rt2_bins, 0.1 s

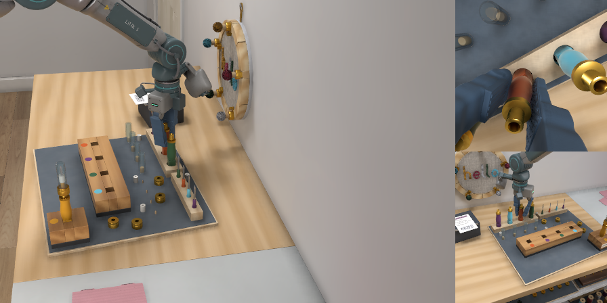R 633 350 69, 0 0 -100, 53 85 0, 22. Base. Camera 625 -1000 822, 11 86 -51, 99 -10 4

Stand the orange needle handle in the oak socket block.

0 128 128 136 128 128 128 254 128 128 128
